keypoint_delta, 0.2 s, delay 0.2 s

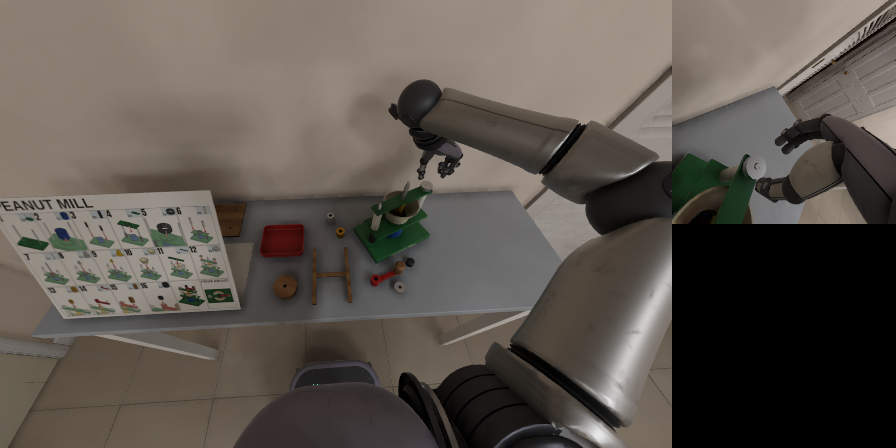R 228 359 408, 0 100 0, 98 0 22, 40, tips 12 12 105, 20 65 105, 6 65 105, -9 34 55. Base. Head -4 54. Camera 574, 0 81 59, 100 0 0

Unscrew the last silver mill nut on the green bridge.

R499512500496499500504499501t500500500m500500500r500500499 B500500500
